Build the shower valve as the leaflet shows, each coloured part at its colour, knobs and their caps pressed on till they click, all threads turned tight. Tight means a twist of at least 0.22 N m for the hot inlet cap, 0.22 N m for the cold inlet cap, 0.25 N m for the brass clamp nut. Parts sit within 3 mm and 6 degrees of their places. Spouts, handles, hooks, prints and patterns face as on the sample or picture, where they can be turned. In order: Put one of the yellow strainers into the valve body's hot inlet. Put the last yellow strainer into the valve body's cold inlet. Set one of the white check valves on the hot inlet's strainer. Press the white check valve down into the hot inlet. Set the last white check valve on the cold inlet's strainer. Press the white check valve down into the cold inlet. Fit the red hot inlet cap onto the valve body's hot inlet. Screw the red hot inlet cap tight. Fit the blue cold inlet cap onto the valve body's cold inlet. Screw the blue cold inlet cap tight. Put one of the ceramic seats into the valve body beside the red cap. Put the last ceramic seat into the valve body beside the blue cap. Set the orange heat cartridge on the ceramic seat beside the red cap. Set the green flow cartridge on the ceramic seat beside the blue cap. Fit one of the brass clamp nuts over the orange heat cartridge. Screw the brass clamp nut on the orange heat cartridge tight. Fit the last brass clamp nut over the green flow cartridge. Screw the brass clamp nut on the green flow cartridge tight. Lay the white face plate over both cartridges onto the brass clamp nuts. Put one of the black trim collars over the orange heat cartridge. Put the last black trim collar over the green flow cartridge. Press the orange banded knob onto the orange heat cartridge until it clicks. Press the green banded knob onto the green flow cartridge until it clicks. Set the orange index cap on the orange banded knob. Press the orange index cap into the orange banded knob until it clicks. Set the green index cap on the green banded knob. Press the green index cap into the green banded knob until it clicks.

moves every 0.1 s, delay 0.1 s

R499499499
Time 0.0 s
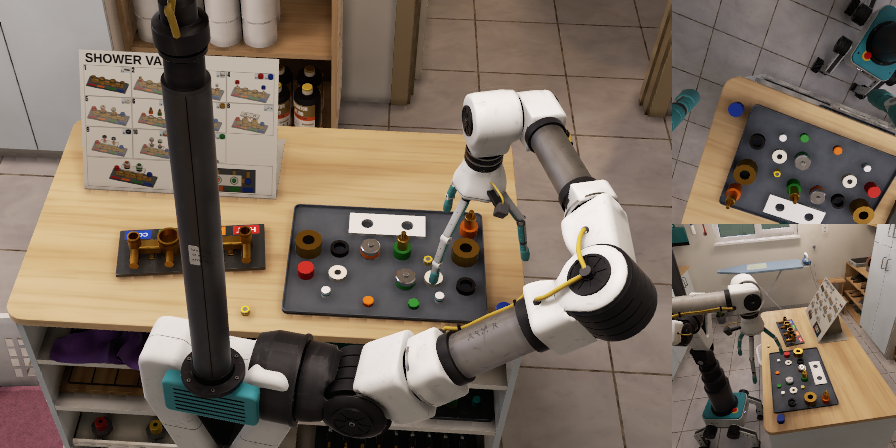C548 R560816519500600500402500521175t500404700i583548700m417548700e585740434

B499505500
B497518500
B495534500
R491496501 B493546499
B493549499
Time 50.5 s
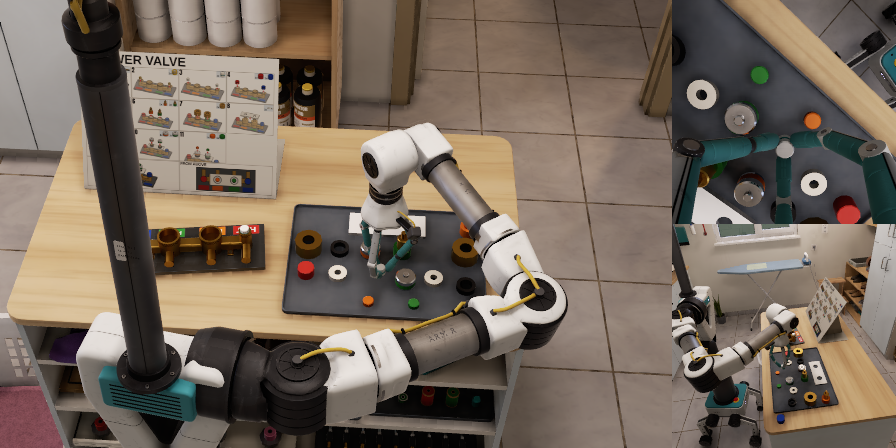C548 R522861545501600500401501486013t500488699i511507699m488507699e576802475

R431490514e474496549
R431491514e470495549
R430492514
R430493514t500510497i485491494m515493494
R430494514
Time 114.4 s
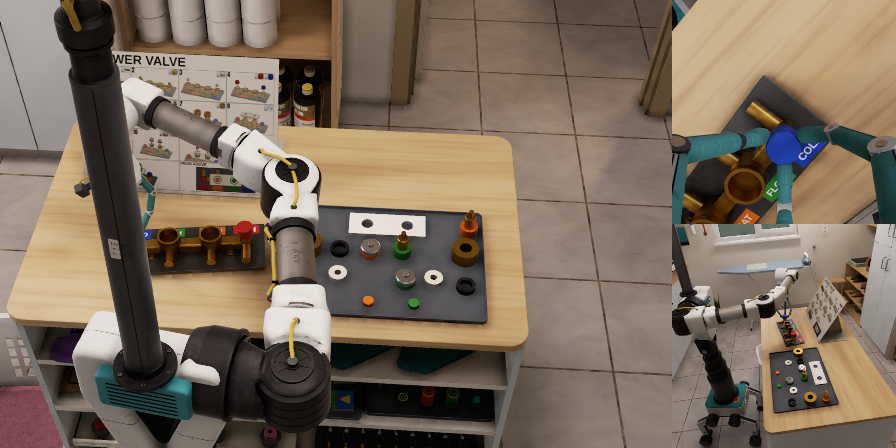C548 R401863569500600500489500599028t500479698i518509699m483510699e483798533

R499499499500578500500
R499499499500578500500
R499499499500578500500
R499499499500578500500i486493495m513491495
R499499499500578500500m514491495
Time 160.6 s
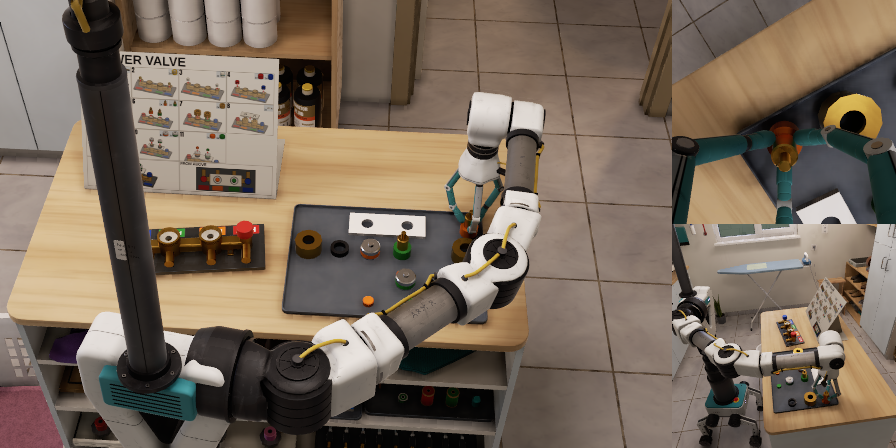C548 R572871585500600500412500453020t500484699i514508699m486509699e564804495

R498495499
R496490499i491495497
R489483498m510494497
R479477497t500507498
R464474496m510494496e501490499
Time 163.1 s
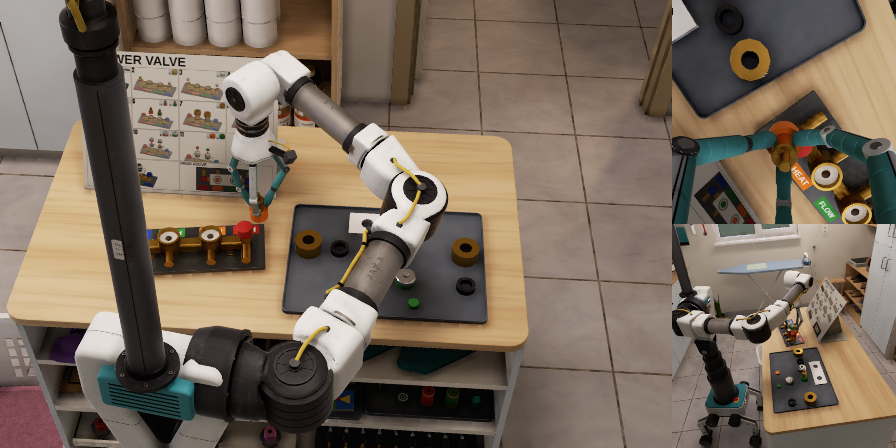C548 R462849574500600500412500453018t500485699i514508699m486508699e534795522

R436512494
R449517495t500509497i488492495
R467520497
R484516498
R494510499
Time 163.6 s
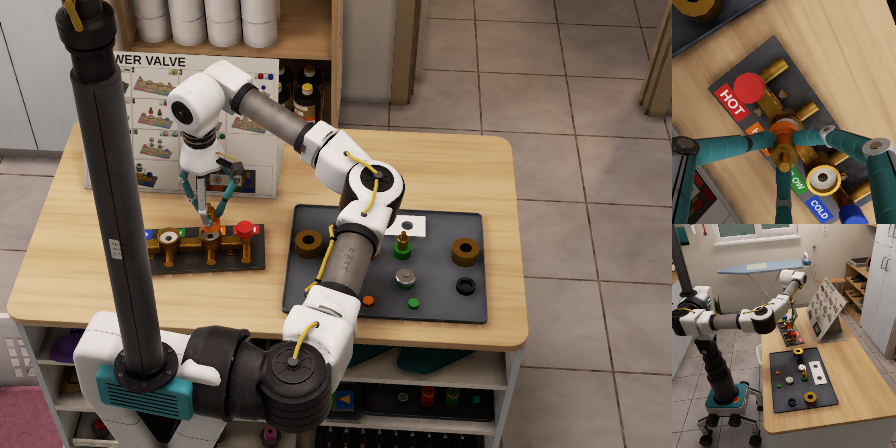C548 R440855571500600500412500453018t500485699i514507699m486508699e517796529

R498503499
hold
hold
R500501499t500512496i485491494m516491493
R500502499t500517494i479488491m522487490
R500504499i478487491m523487490
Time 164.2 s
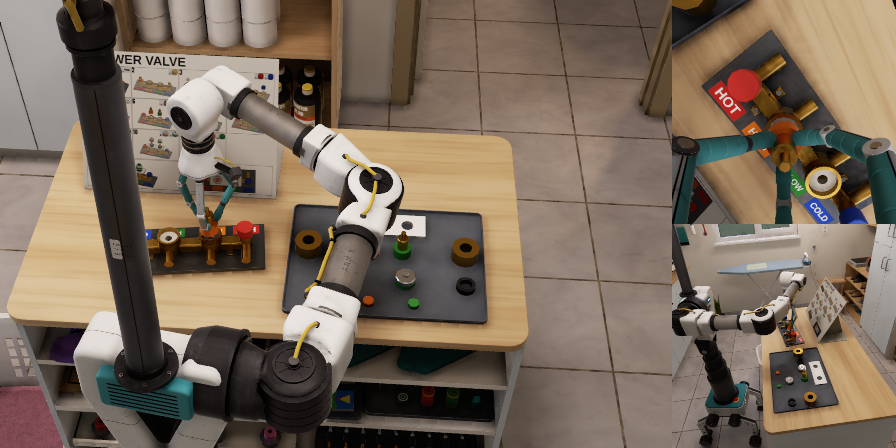C548 R439857571500600500412500453018t500485699i514507699m486508699e517798529

R499504499t500517494i477487490
R499505499
R499505499
R499507499
R499508499
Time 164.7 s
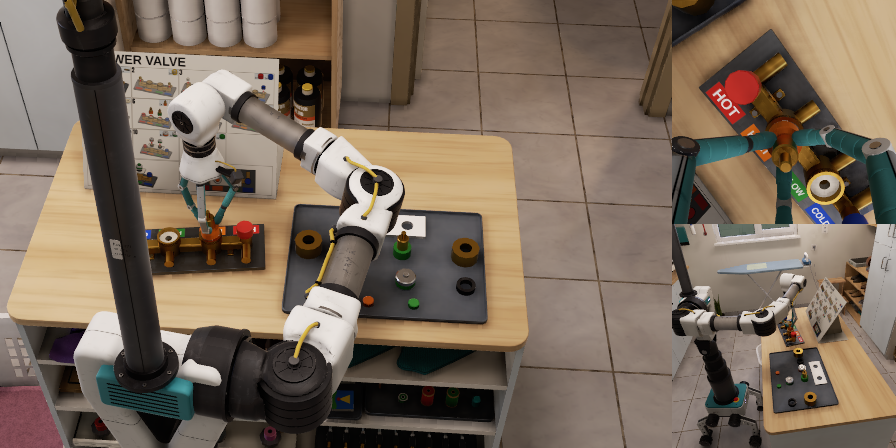C548 R440859571500600500412500453017t500486698i514507699m487508699e517799529

R499511499
R499514499
R499515499
R499515499
hold
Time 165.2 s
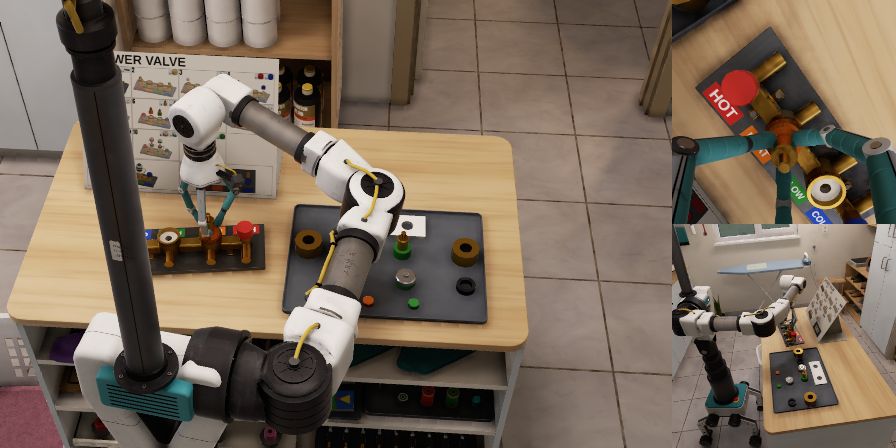C548 R439861571499600501412500453017t500485698i513507698m486507698e517801529

R499512499
R499508499
R499504499
R499501499
R499499499
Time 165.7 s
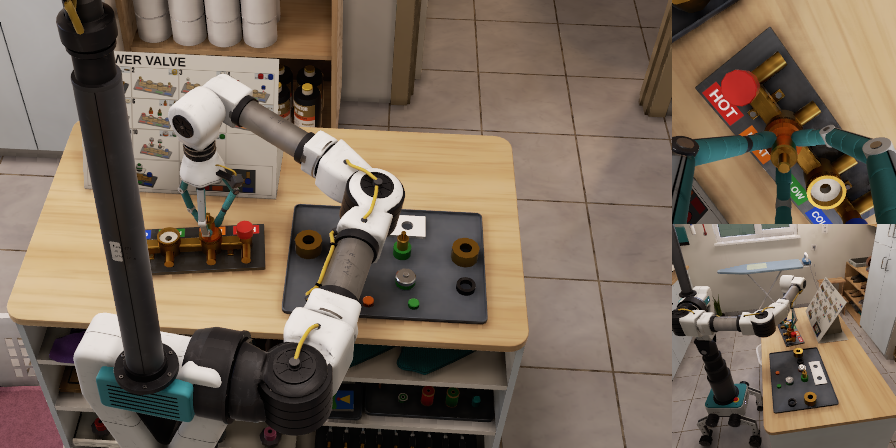C548 R439861571499600500412500453017t500485698i513507698m486507698e517801529

hold
hold
Rt500513496i482490493m517490493
Rt500504499i494497498m506497498
Rt500499500i501500500m499500500
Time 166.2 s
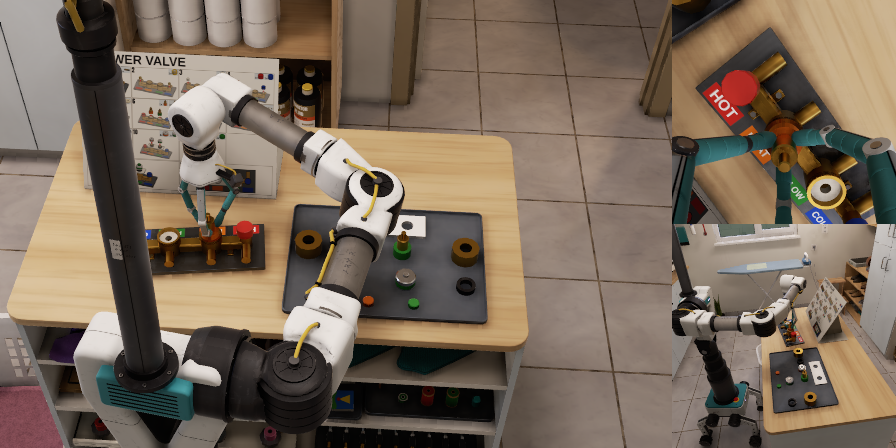C548 R439861571500600500412500453018t500485698i514507698m486508698e517800529

Rt500499500i501501500m499501500
Rt500498500i501501500m499501500
Rt500498500i502501500m499501500
Rt500495500i505503500m496503500
Rt500495501i506504501m494503501
Rt500496501m494504501
Rt500498501m498502501
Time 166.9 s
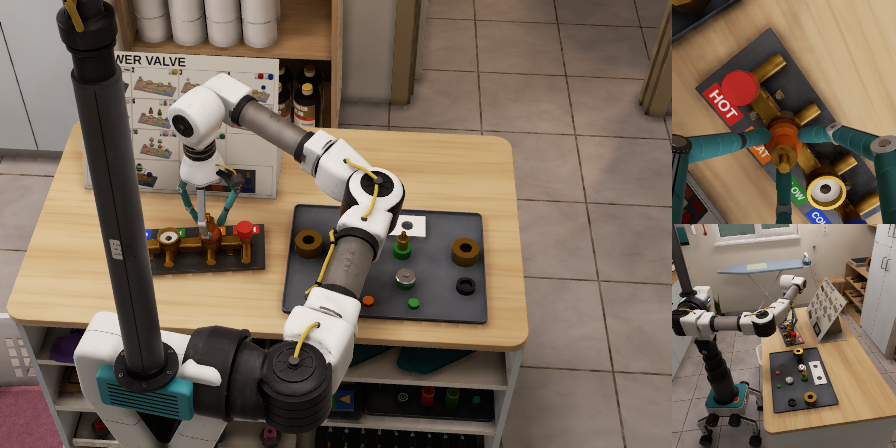C548 R440861571500600500412500453033t500478699i520511699m480511699e517800529

R499498499t500498500
R499491499m501499500
R499482499
R500467499
R506456499
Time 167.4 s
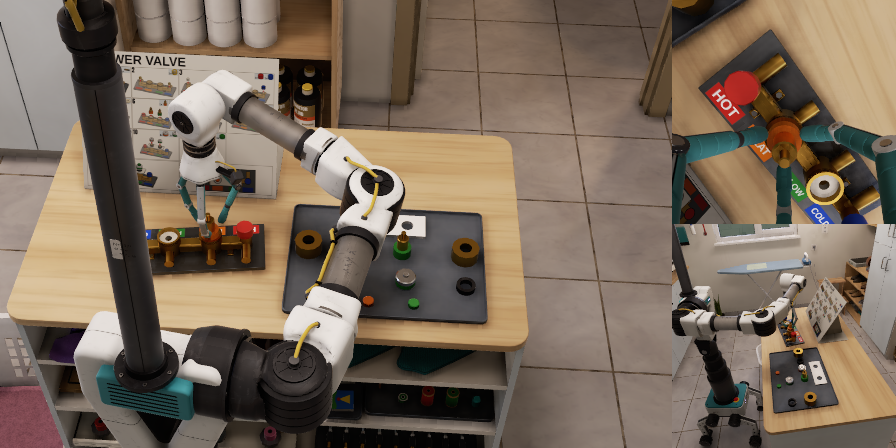C548 R440858571500600500412500453036t500476699i521512699m479512700e517799529

R524456499e517467491
R545464497e535473483
R563478496e547482477
R571488495
R573496496
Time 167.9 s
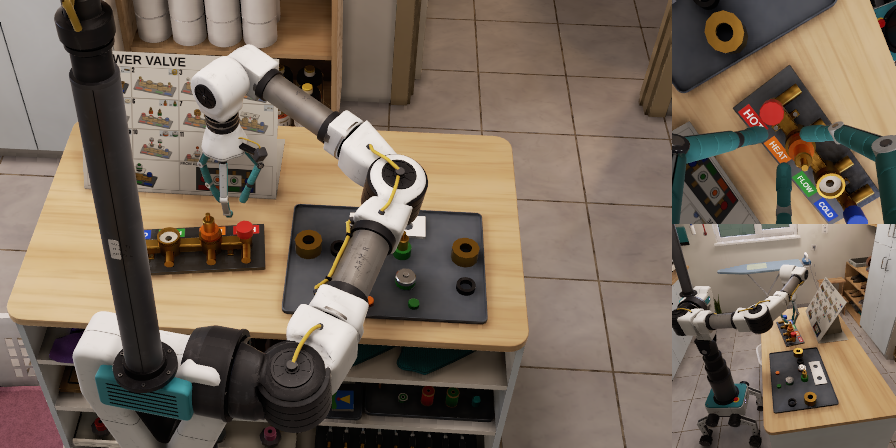C548 R454844571500600500412500453036t500475699i521512699m479512700e526789525

R572500495
R571502495
R571504495
R571506496
R572507496
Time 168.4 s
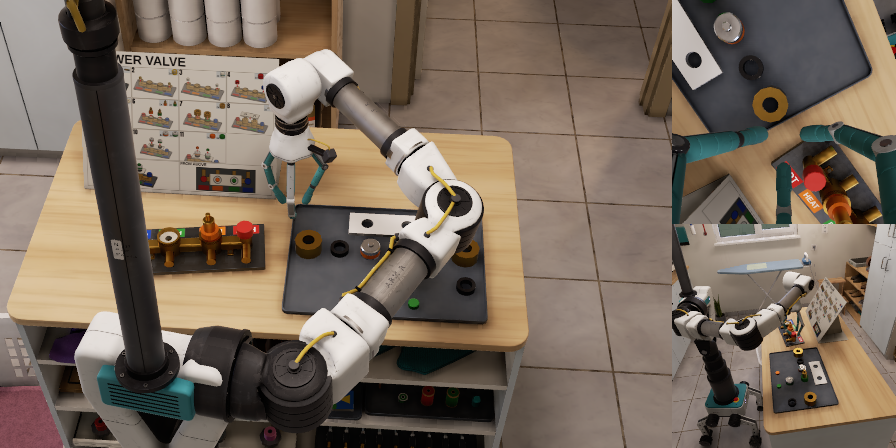C548 R485844570499600500412499453036t500475699i521512699m479512700e547791512

R572509496
R571510495
R570512495
R570514495
R566516496
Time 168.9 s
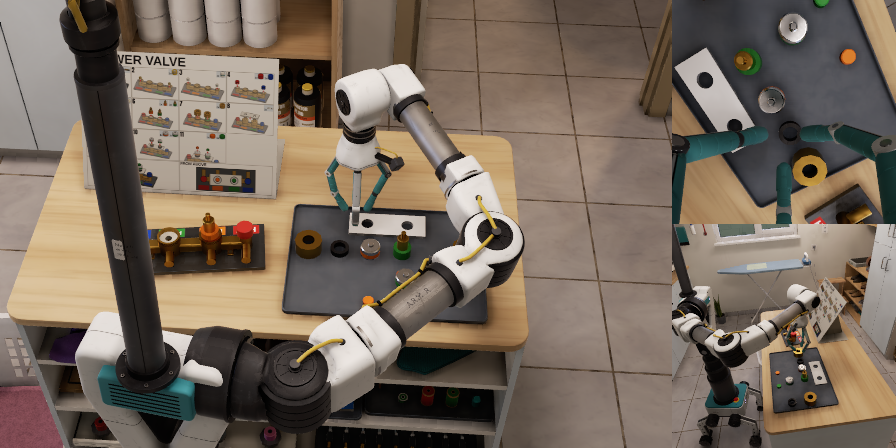C548 R515849570499600500412499453036t500475699i521512699m479512700e562794498

R560519496
R544520497
R528518498
R513512499
hold
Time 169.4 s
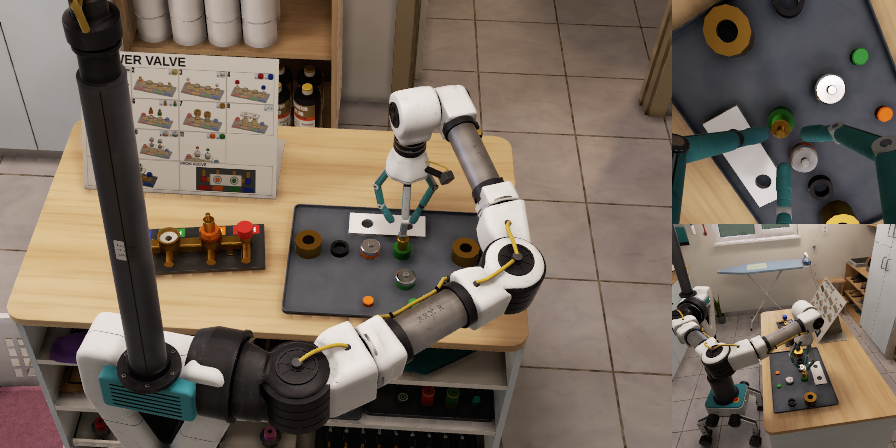C548 R536857569499600500412499453036t500475699i521512699m479512700e569798488

hold
hold
hold
R499508499
R499518499
R499528499
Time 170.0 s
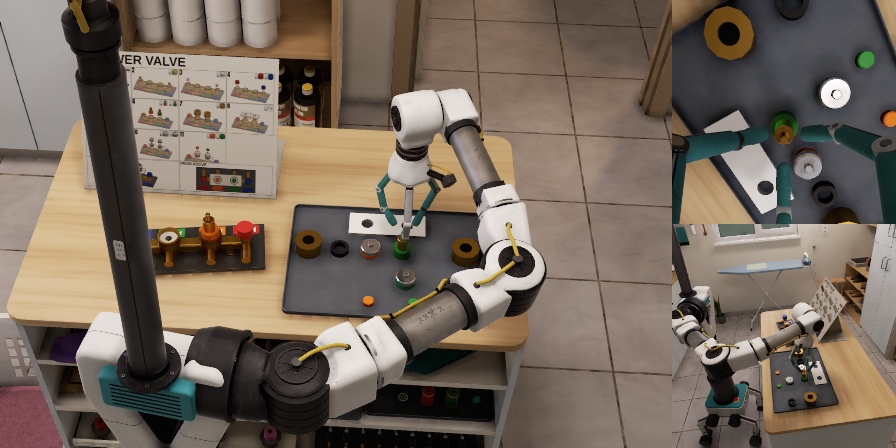C548 R537859570500600500412500453036t500475699i521512699m479512700e570799488

R499531499e501510499
R498527499
R498519499
R498510499
hold
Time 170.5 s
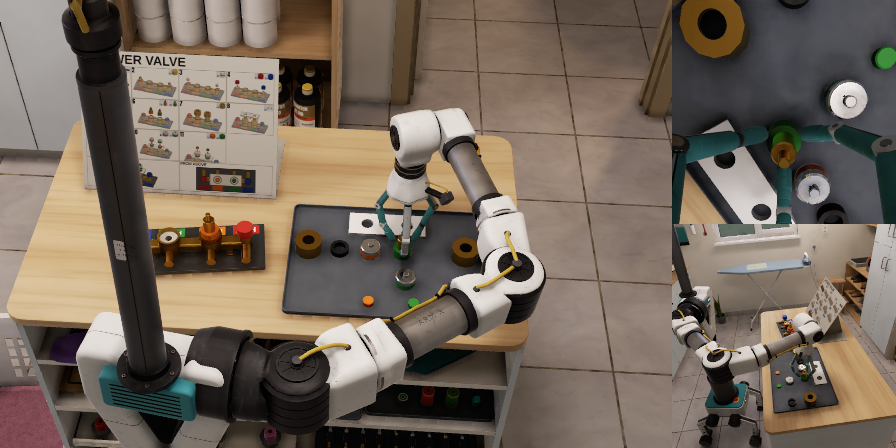C548 R537870570500600500412500453036t500475699i521512699m479512700e570802487

hold
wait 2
Rt500504500i496498500m505498500
hold
Rt500504500i496498500m504497500
Rt500504500i496498500m504497500
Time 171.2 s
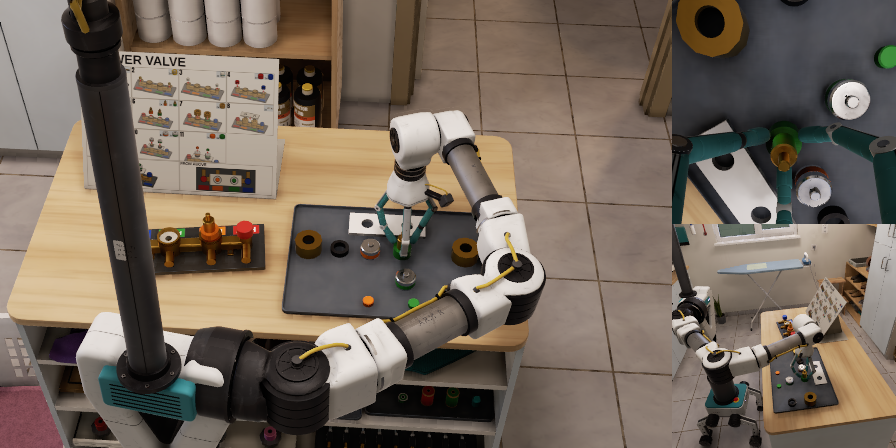C548 R537871570500600500412500453029t500479699i518511699m483510700e570803487

Rt500504500i496498500m504497500
Rt500504500i496497500m505497500
Rt500505500i496497500m500500499
Rt500503499i495497498m505497498
Rt500507497i490495496m511494496
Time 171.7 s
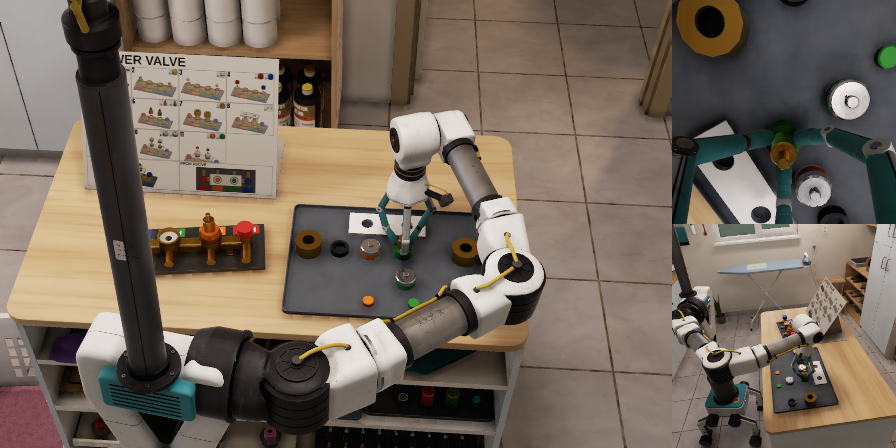C548 R537871570500600500412500453021t500483700i515508700m486508700e570803487

hold
R499496499
R499490499
R495482500i490494496
R488472500t500507498
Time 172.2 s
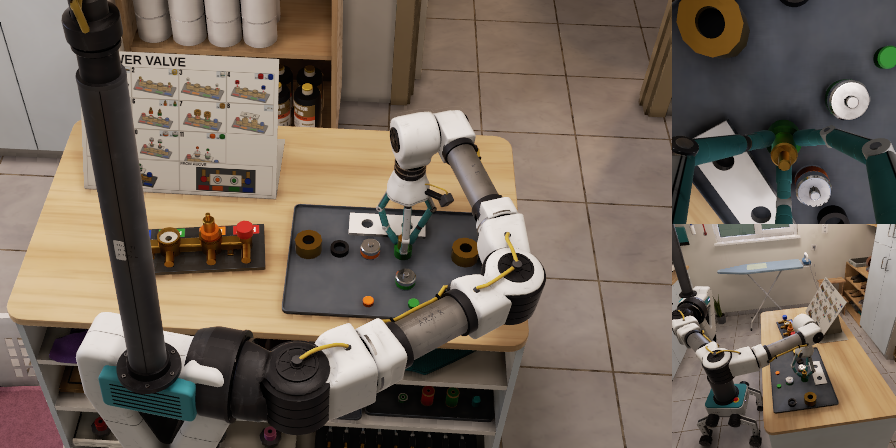C548 R537871570500600500412500453019t500484699i514508699m487508699e570803487

R474466500
R458463500t500508498i488494496m512493496
R445465501t500509497i487493495m513492495
R437467502t500510497m514492495
R433471502
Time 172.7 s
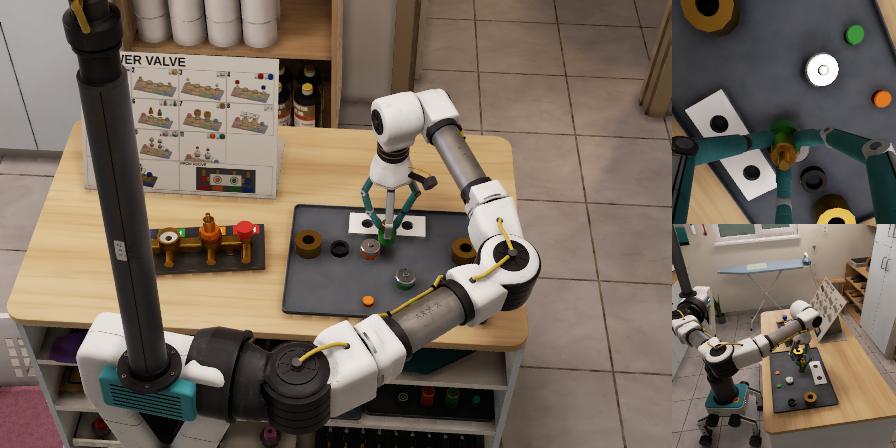C548 R526858570500600500412500453019t500484699i514508699m487507699e567798492

R432474501i487492495
R431476501
R431478501
R430479501e467488533
R430481501e465488532
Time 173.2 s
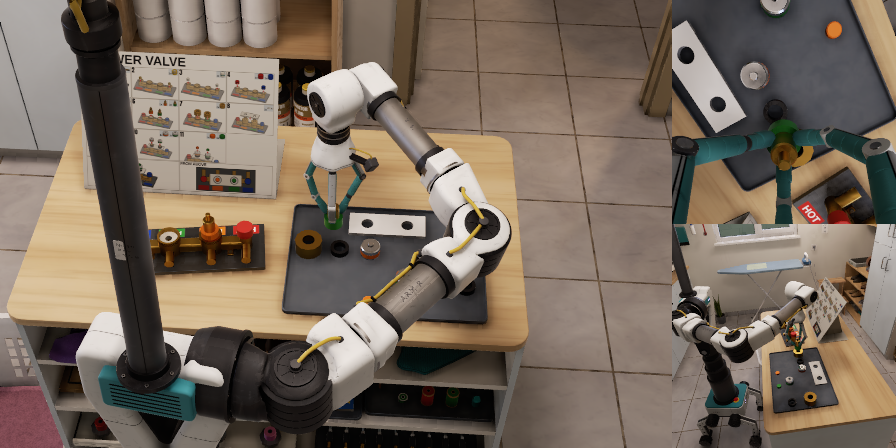C548 R498848570500600500412500453018t500484699i514508699m487507699e556794505

R430483501e462486531
R429484501e458488531
R429486501e457489529
R429488501e455482526
R429490501e452479524
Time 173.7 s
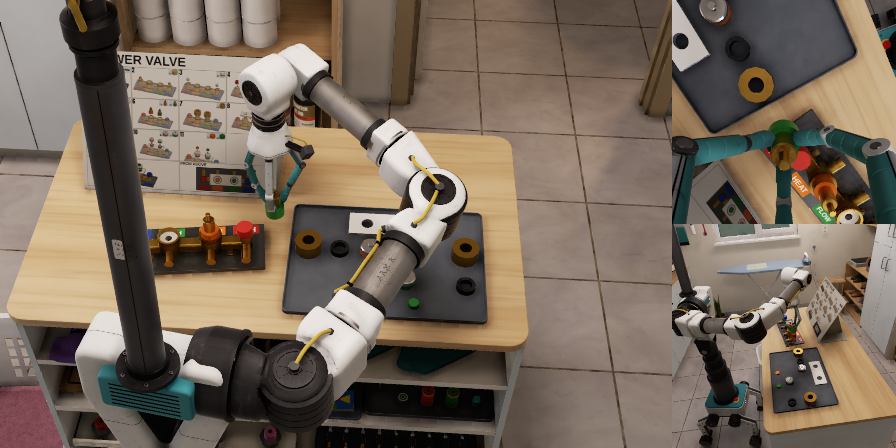C548 R469841570500600500412500453018t500484699i514508699m487507699e538788518

R429491501
R428494501
R428498501
R429505502
R431513501
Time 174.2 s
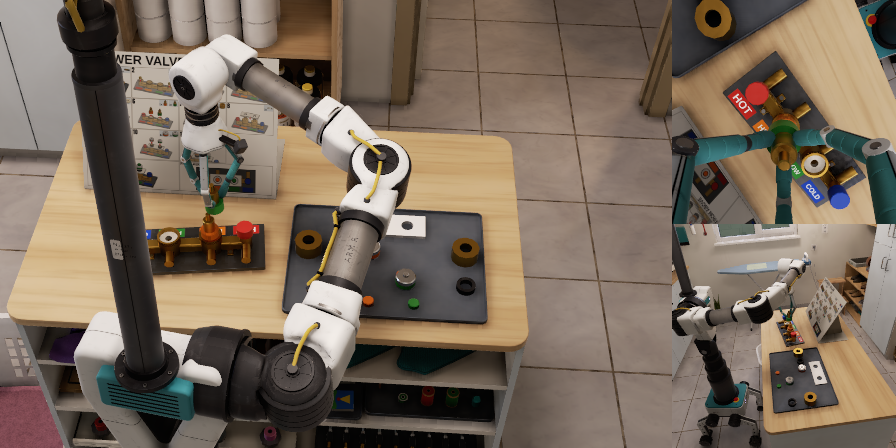C548 R440839570500600500412500453018t500484699i514508699m487507699e516781527

R443526500
R461539500
R479543500
R492538499
R497526498
